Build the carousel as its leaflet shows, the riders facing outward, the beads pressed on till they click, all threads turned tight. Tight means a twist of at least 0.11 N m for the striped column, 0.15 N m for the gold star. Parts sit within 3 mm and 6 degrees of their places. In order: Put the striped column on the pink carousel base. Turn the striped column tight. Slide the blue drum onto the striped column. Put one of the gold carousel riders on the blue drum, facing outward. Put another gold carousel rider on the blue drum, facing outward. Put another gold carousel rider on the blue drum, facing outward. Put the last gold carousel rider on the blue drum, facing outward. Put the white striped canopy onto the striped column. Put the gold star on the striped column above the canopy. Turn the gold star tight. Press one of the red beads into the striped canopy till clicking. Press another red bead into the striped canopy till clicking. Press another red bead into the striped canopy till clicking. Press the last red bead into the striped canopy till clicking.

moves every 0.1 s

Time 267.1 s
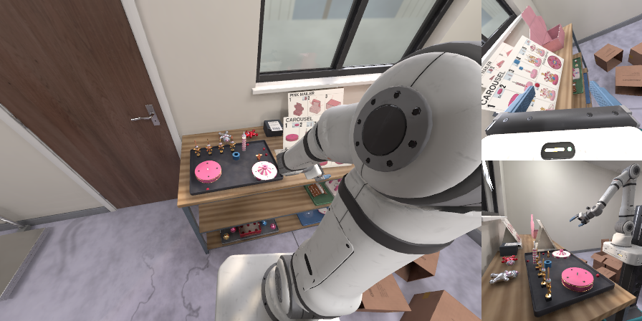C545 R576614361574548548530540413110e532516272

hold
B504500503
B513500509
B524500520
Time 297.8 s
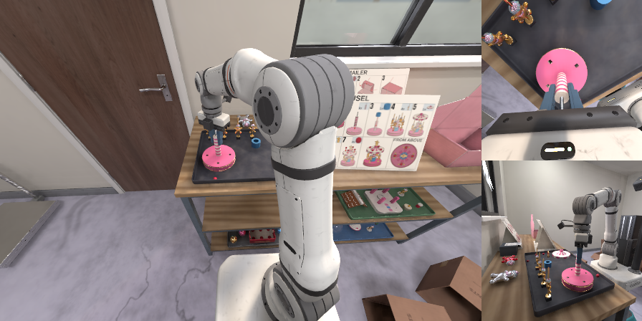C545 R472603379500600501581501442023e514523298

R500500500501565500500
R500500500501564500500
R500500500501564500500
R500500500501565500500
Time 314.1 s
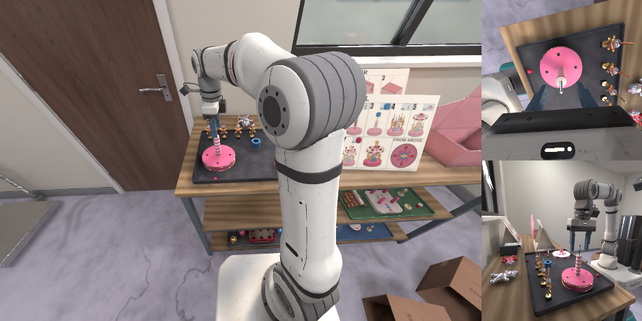C545 R473588380501600502503498600058e515522296

R526498509501472490500
R532513511502465489500
R535520512504461488500
R535523514506460488500
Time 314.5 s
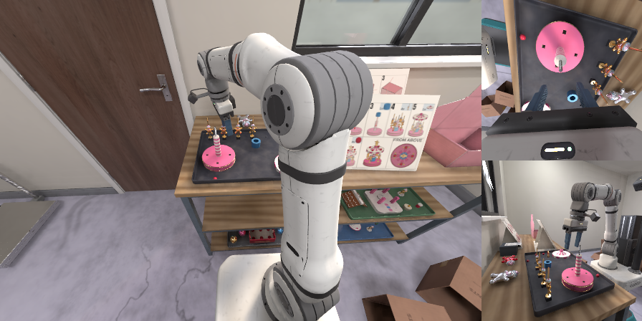C545 R485591384514599509459498591058e517522295

R534523515508459489500
R533522515509459490500
R533522516510459491500
R532522516512459493500
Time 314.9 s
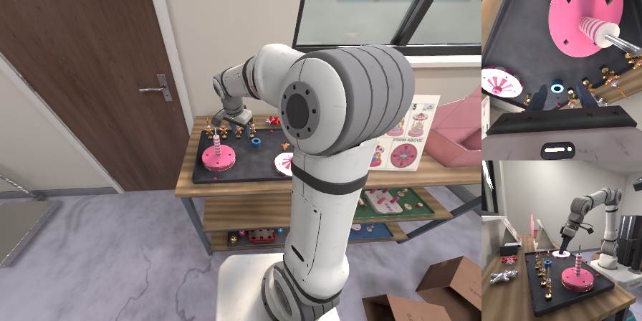C545 R499600390518594530416499554058e522519289

R531522515513459495500
R528521513513460497500
R523518511511466499500
R519514509509473500500
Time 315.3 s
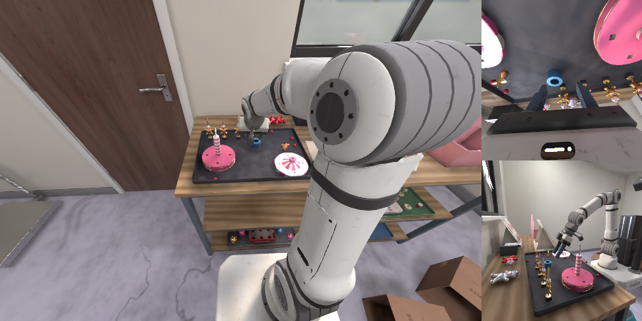C545 R509608395503587549400499508058e527518284

R516512508507478500500
R514510506506481500500
R511508505506484501500
R507505503504489500500
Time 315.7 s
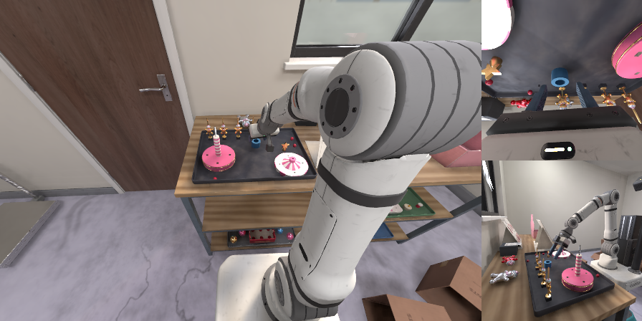C545 R516613398486582556403500476058e530518285

R503502502502495500500
hold
hold
R499507504
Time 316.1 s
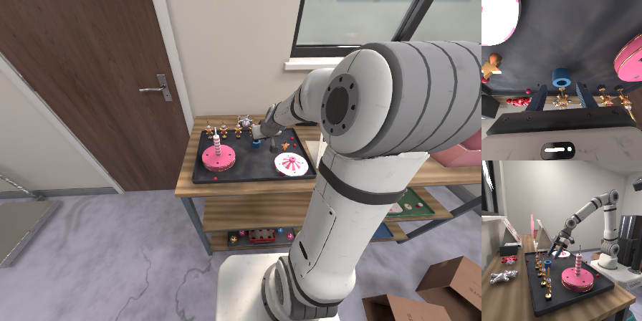C545 R517614399483581557404500472058e531518286

R497514509
R496519512
R496518512
R497516511
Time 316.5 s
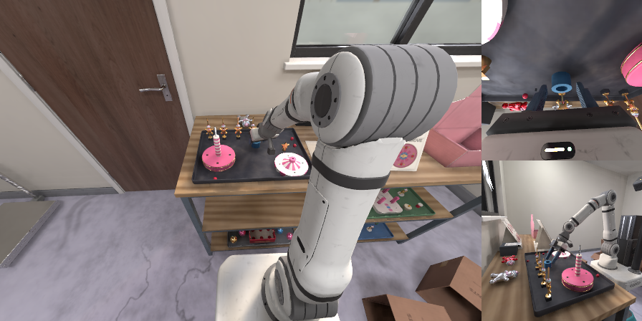C545 R516620403483581557404500472058e530520293

R498513510
R499508505
hold
hold
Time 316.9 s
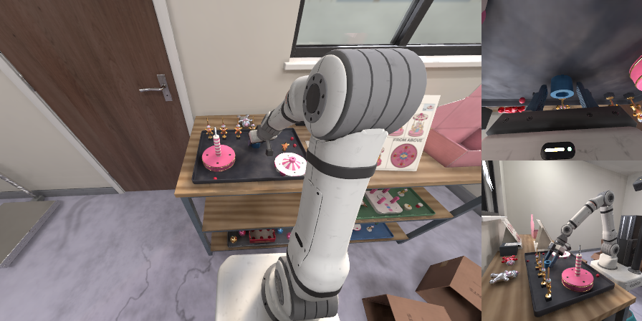C545 R515624405483581557404500472058e530521297

R500500500
hold
R500500500500500500475
hold
hold
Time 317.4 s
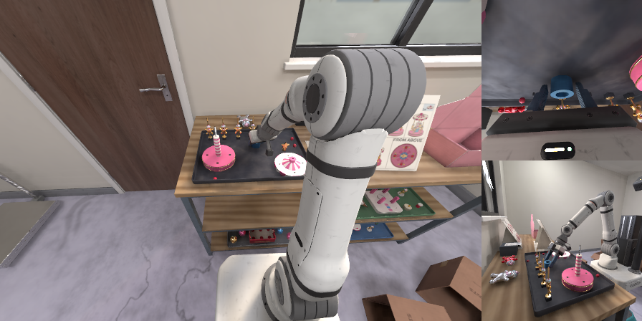C545 R515624405483581557404500472051e530521297

hold
hold
hold
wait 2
R500491500
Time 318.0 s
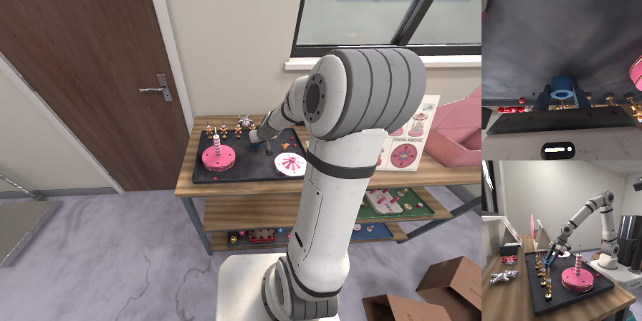C545 R515624405483581557404500472041e530521297

R498482499
R493469496
R485462492
R475456486
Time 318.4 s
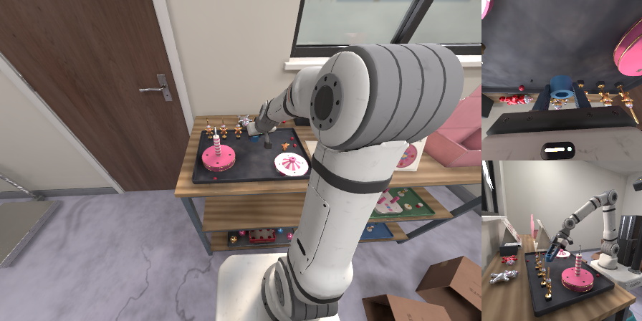C545 R511611403484581557404500472041e529519290

R466454481
R462454478500499500500
R461455477
R461455478500499500500
